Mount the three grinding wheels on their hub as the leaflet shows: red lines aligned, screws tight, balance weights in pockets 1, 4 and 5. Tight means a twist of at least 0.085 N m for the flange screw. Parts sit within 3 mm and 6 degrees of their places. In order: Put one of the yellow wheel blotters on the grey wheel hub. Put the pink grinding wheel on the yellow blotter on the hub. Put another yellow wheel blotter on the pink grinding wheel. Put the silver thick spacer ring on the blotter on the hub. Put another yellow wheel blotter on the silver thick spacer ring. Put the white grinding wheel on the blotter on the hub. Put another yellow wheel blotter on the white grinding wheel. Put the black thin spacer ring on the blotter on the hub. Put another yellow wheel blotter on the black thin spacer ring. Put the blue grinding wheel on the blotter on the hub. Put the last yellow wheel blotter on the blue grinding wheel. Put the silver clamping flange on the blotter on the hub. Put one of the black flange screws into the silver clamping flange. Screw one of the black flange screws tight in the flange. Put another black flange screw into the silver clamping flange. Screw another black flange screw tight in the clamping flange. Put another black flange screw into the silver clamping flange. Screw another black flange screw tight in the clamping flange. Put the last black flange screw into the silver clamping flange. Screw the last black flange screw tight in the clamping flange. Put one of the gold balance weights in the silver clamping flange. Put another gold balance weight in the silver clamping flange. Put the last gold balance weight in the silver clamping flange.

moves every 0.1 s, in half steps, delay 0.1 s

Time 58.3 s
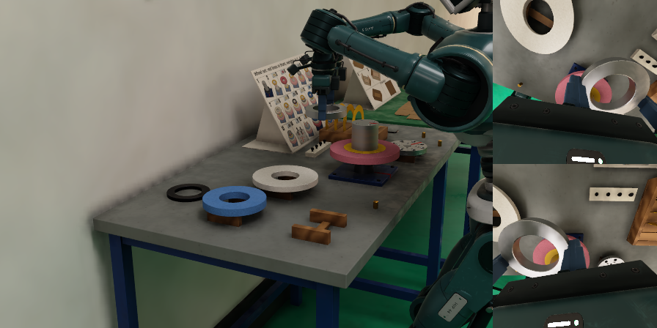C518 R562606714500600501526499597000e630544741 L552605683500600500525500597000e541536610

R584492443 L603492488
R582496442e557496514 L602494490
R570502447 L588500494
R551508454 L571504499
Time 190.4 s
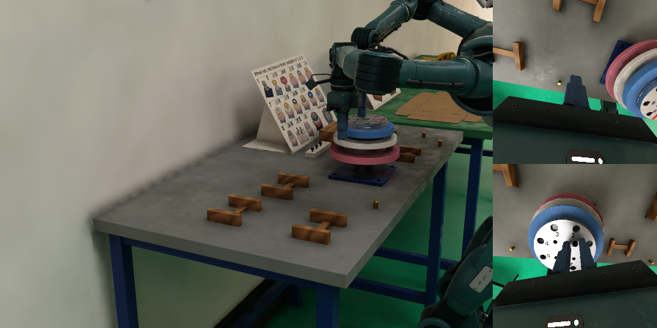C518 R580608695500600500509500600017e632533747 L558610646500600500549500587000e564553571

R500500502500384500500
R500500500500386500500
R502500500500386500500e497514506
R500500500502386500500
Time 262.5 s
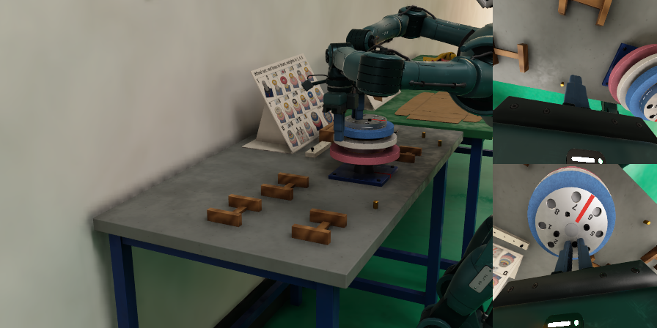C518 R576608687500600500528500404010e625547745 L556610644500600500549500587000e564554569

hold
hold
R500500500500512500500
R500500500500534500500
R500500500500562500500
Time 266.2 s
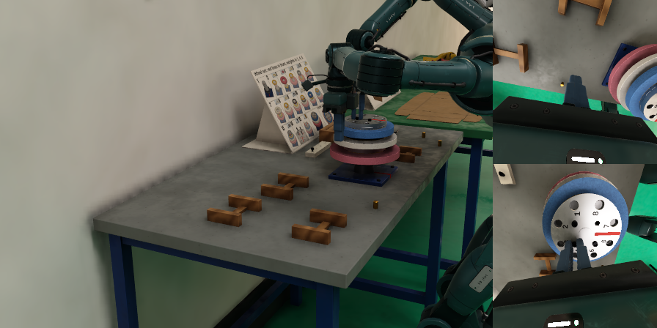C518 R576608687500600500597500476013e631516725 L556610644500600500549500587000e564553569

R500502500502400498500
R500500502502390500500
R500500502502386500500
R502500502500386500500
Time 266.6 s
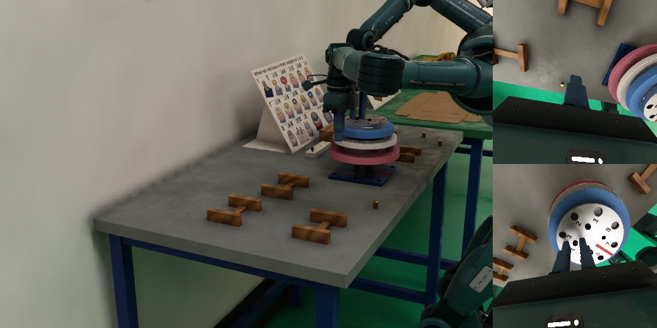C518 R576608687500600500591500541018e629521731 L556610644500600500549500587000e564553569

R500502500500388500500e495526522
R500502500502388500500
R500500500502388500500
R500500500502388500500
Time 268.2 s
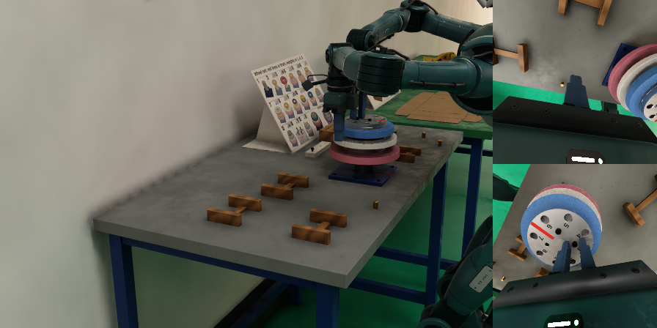C518 R576608687500600500415500447018e625542744 L556610644500600500549500587000e564553569

R500500500502386500500
R500500500502386498500e500508502
R500502500502392498500
R500500500502410500500
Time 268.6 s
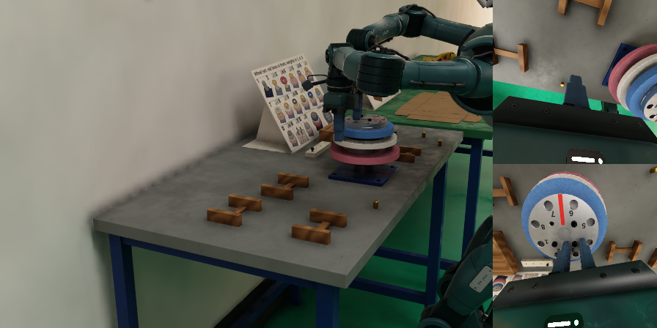C518 R576608687500600500481500402018e625546745 L556610644500600500549500587000e564553569

R500500500500434500500
R500500500500464500500
hold
R500500500500498500500
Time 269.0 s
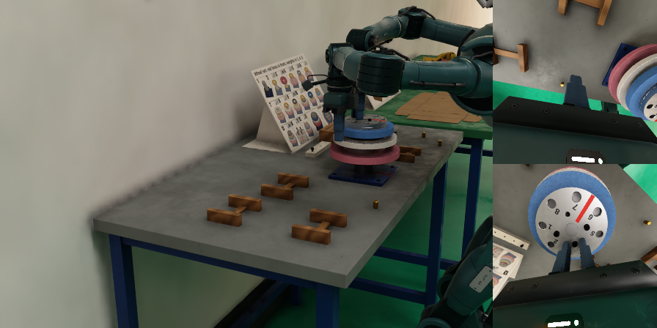C518 R576608687500600500530500405018e624547745 L556610644500600500549500587000e564553569

hold
hold
hold
R502500500500500500483
hold
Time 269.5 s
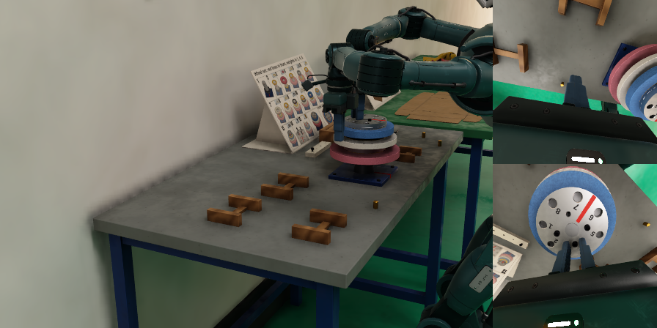C518 R576608687500600500531500405018e624547745 L556610644500600500549500587000e564553569

hold
hold
R500500500500504500500
R500500500500524500500
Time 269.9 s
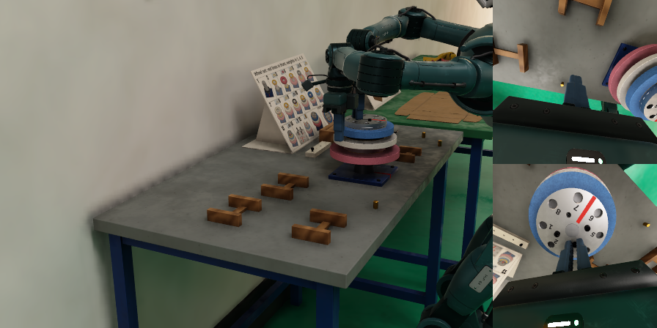C518 R576608687500600500531500405009e625547745 L556610644500600500549500587000e564553569

R500500500500548500500
R500500500500576500500
R500500500498598500500
R500500500498610500500e503482496
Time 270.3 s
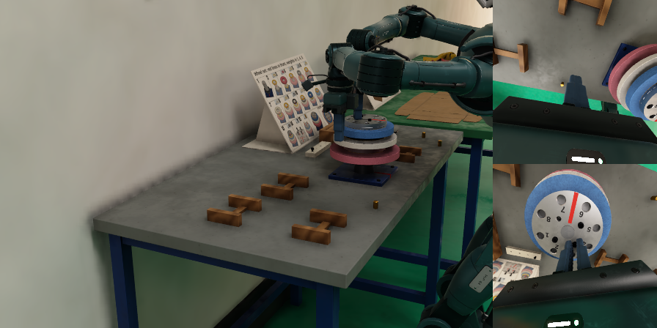C518 R576608687500600500490500401009e625547745 L556610644500600500549500587000e564553569

R500500500498614500500
R500500500500614500500
R500500500500612500500
R500500500500612500500
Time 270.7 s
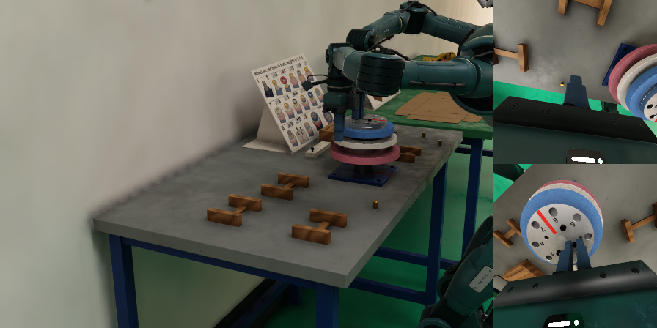C518 R576608687500600500420500440009e625543744 L556610644500600500549500587000e564553569

R500498500500614500500e505476493
R500498500500614500500
R500498500500612500500
R500498500500612502500
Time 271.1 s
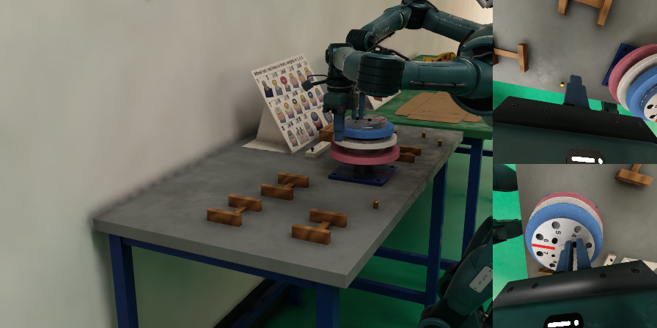C518 R576608687500600500401500517009e626539742 L556610644500600500549500587000e564554569

R500498500500614502500e505474491
R502498500498614500500
R502498500498612500500
R502498498500612500500e506470483
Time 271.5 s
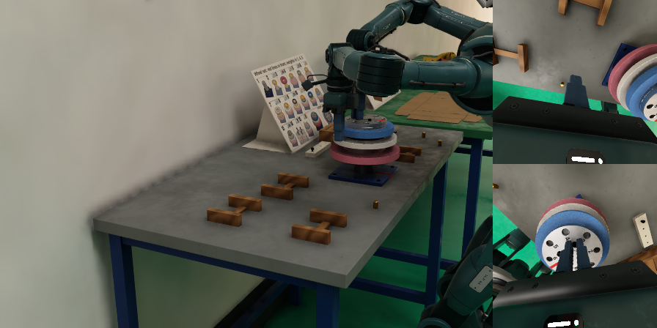C518 R576608687500600500445500583009e626535741 L556610644500600500549500587000e564553569

R502498498500612500500
R502498498498614500500
R502498498498612500500
R502498498498612500500
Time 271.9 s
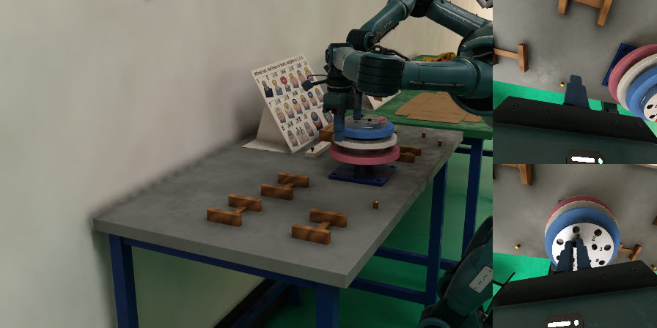C518 R576608687500600500523500597009e628529737 L556610644500600500549500587000e564554569

R502498498498612500500e506468473
R503498496498612500500
R501498496498612498500
R501498496498614498500
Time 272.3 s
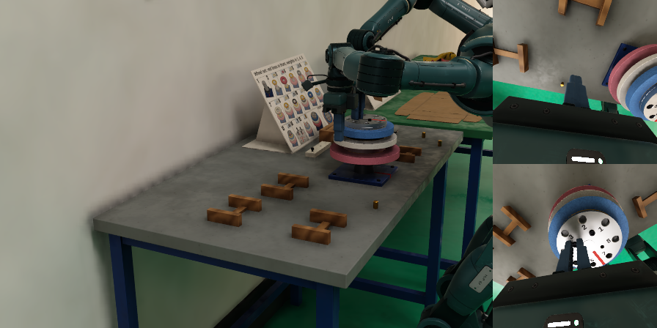C518 R576608688499600500586500550009e629523733 L556610644500600500549500587000e564554569

R501496496498608500500
R501496496500590500500
R501496496500566500500
R501496496500536500500
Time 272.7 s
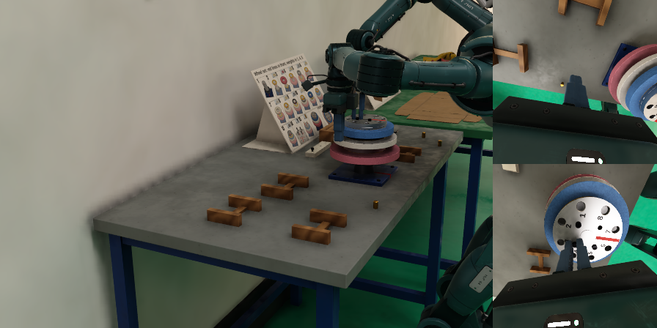C518 R576608688500600501598500482009e630518727 L556610644500600500549500587000e564554569

hold
hold
R501496496498476502510
R501496496498450502509
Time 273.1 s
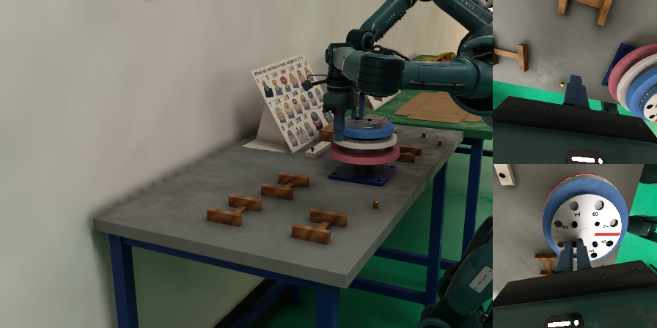C518 R576608688500600501596500472009e631517725 L556610644500600500549500587000e564554569

R500500500500420500500
R500502502502400498500
R500502500502390500500
R500500500500388500500
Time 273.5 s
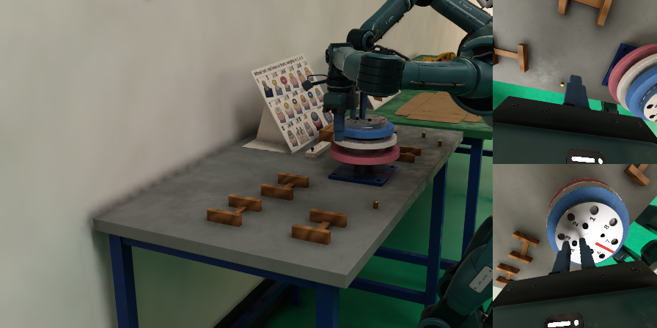C518 R576608687500600500595500532018e630521730 L556610644500600500549500587000e564554569

R500500500500386500500
R498500502502386500500
R500500500502386500500e494524517
R500500500502388500500
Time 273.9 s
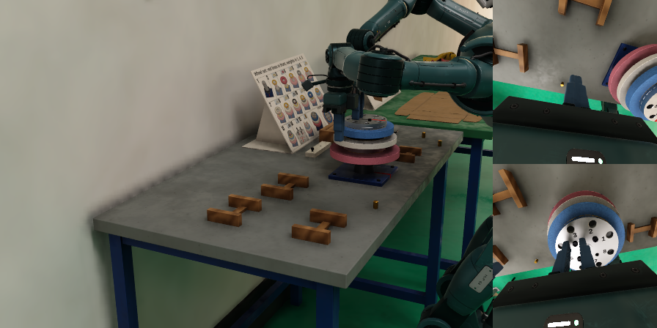C518 R576608687500600500541500591018e628527736 L556610644500600500549500587000e564554569

R500500500500388500500
R500502500500388500500
R500500500502386500500
R500500500502386500500e497520510
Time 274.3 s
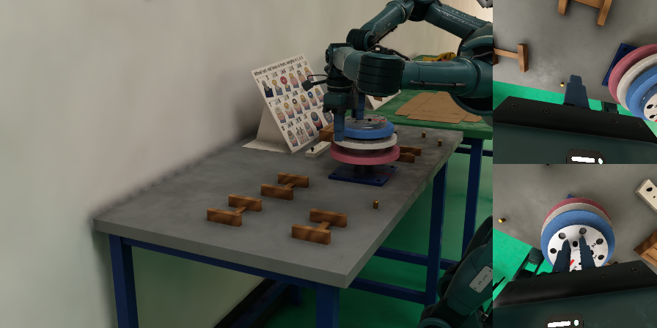C518 R576608687500600500462500592018e627533739 L556610644500600500549500587000e564553569

R500500500502386500500
R500500500500388498500
R500500500500388498500
R500502502500388500500
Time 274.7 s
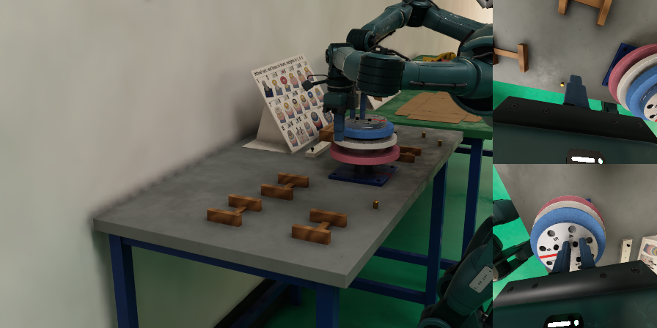C518 R576608687500600500406500535018e626537742 L556610644500600500549500587000e564554569

R500502500500386500500e499514508
R500500500502386500500
R500500498502388500500
R500500500500388500500
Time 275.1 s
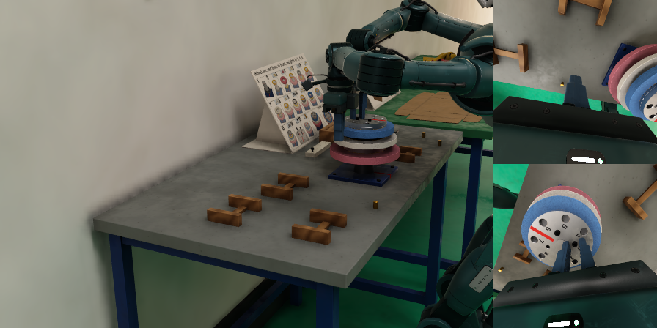C518 R576608687500600500410500456018e625541743 L556610644500600500549500587000e564553569

R500500502500386500500
R500500500502386500500
R502500500502388500500
R500500500502390500500e498512502
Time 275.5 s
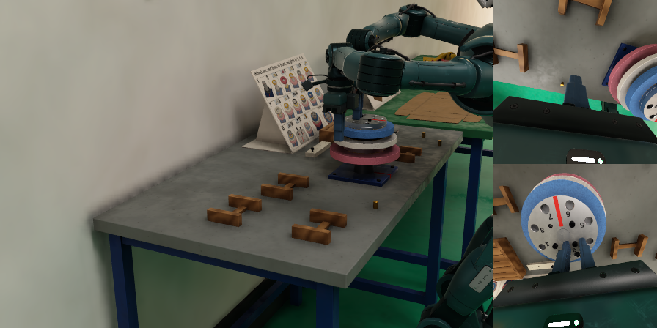C518 R576608687500600500471500404018e625546745 L556610644500600500549500587000e564553569

R500500500500410498500
R500500500500434498500
R500502500500464500500
hold
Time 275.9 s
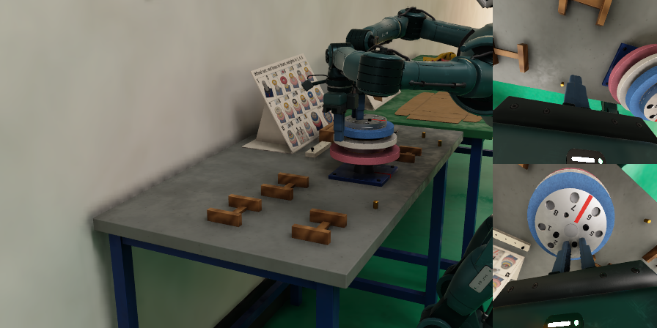C518 R576608687500600500529500404018e624548745 L556610644500600500549500587000e564553569

R500500500
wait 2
R500498500
R500498500500500500483
hold
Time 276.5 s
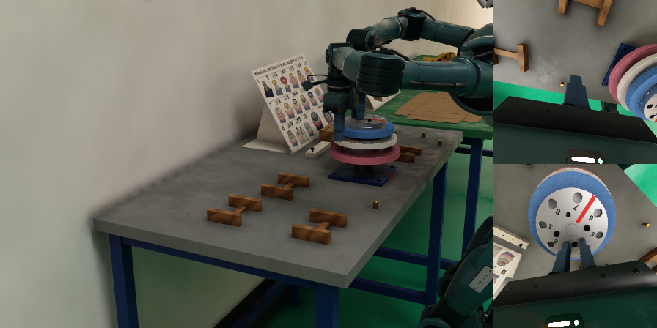C518 R576608687500600500531500405018e624548745 L556610644500600500549500587000e564553569

hold
hold
R500500500500504500500
R500500500500522500500
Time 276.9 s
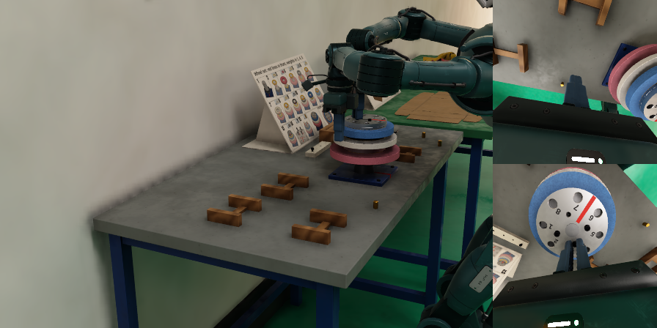C518 R576608687500600500531500405008e624548745 L556610644500600500549500587000e564553569

R500500500500548500500
R500500500500578500500e503482496
R500500500500602500500
R500500500500612500500
